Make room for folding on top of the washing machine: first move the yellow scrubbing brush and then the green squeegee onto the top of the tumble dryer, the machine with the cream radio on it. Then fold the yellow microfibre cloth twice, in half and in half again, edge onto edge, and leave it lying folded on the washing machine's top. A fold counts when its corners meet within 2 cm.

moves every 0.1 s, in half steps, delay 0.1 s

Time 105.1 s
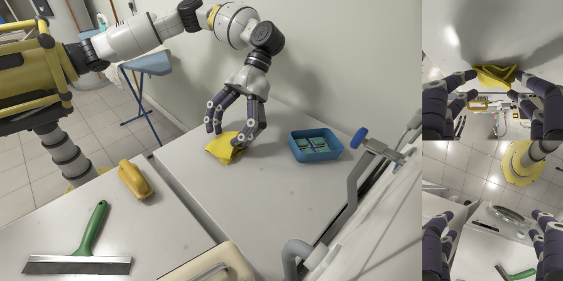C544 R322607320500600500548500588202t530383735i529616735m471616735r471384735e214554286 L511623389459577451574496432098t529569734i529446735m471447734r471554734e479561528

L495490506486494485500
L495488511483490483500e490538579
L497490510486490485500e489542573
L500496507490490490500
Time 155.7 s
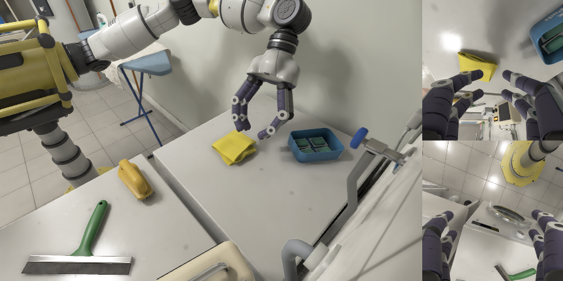C544 R322607320500600500548500588202t530383735i529616735m471616735r471384735e214554286 L533611381472585455583498444049t529538735i529463735m471463735r471537735e476546504

L498506479509466501500
L498504479509466501500
L498504479510468503500e490480493
L499504477510468503500
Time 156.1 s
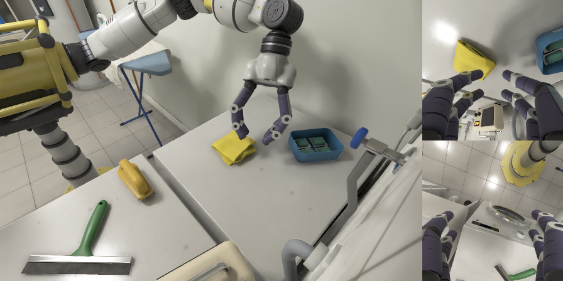C544 R322607320500600500548500588202t530383735i529616735m471616735r471384735e214554286 L533612376482588455595503468049t529538735i529463735m471463735r471537735e474540504

L499508477510466503500
L498504476510468503500
L499504477510468503500
L499506477510468503500
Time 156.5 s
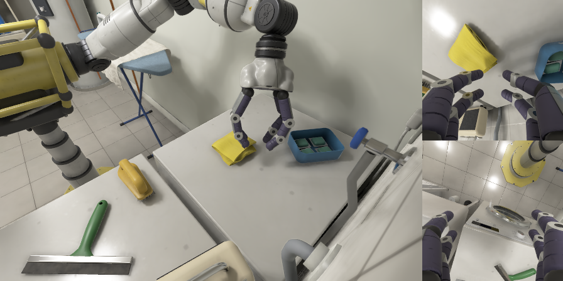C544 R322607320500600500548500588202t530383735i529616735m471616735r471384735e214554286 L534613371490591459599508494049t529538735i529463735m471463735r471537735e471535500

L499506477510468503500
L499504477510468503500
L498504476510468503500
L499506477510468503500e485484457
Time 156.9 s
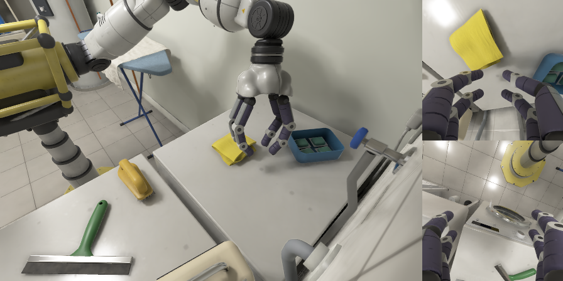C544 R322607320500600500548500588202t530383735i529616735m471616735r471384735e214554286 L534615366497594465597511520049t529538735i529463735m471463735r471537735e467529491

L499506477510468503500e491496461
L500508480510468503500e497506463
L499510482510470503500e499508464
L497510483509474501500e501510468
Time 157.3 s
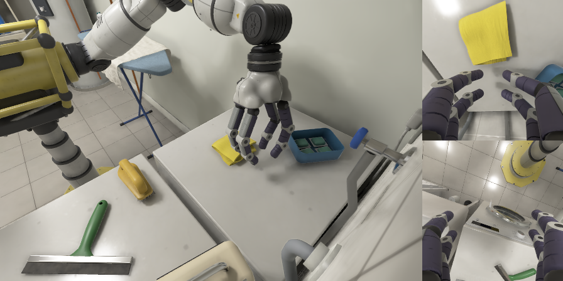C544 R322607320500600500548500588202t530383735i529616735m471616735r471384735e214554286 L534617362502596473589511545049t529538735i529463735m471463735r471537735e465528482

L499514484507482500500e500512476
L498524489504490501500e507518487
L499532492e511520498
L500534497e509516504
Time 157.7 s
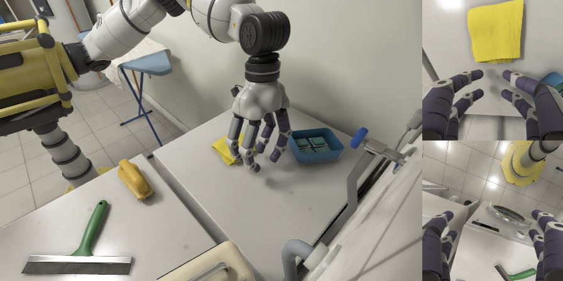C544 R322607320500600500548500588202t530383735i529616735m471616735r471384735e214554286 L534621359504597478582509556049t529538735i529463735m471463735r471537735e465530476

L497532498e507512507
L494520501
L493510507500498500500
L493500510
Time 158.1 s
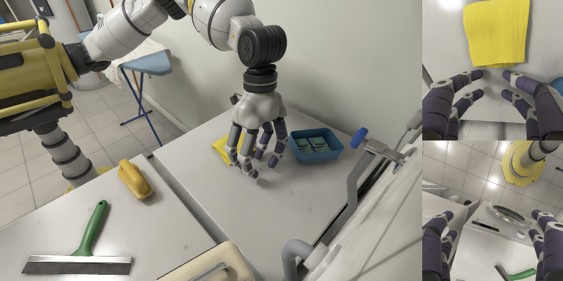C544 R322607320500600500548500588202t530383735i529616735m471616735r471384735e214555286 L533627359504597478582509556049t529538735i529463735m471463735r471537735e467533477

L492500511
L496500509
hold
hold
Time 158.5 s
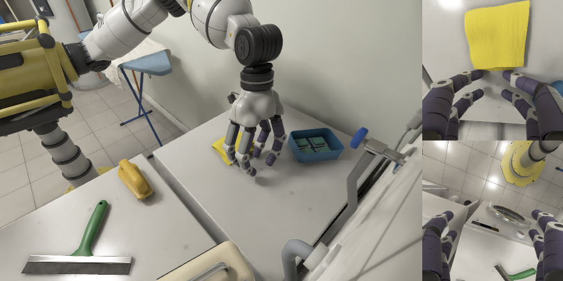C544 R322607320500600500548500588202t530383735i529616735m471616735r471384735e213554286 L532627361505597478582509557049t529538735i529463735m471463735r471537735e467532480

hold
L496502502t500511500i500488500m500488500r500512500
L493502503t500512500i500487500
L495500504
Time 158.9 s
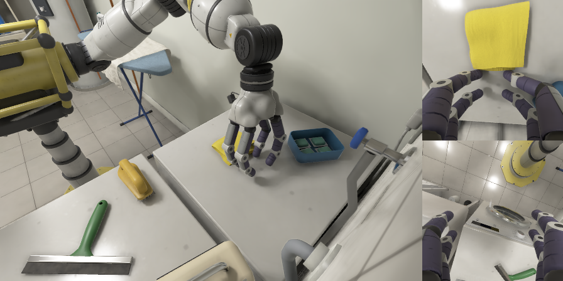C544 R322607320500600500548500588202t530383735i529616735m471616735r471384735e213554286 L531627361504597478582509557058t529542734i529458735m471458735r471542735e467532480

L495500504t500507500
hold
L496500502t500504500r500501500
L496500502
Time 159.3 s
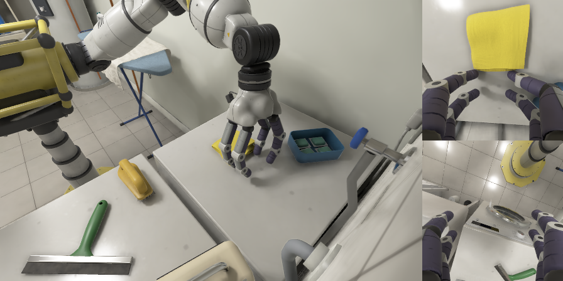C544 R322607320500600500548500588202t530383735i529616735m471616735r471384735e214554286 L530627362504597478582509557075t529551734i529450735m471451735r471549735e466531481

Lt500501500
L499500502t500499500
L499502502t500498500i500504499m500504499r500496499
Lt500495499i500508498m500509498r500492498
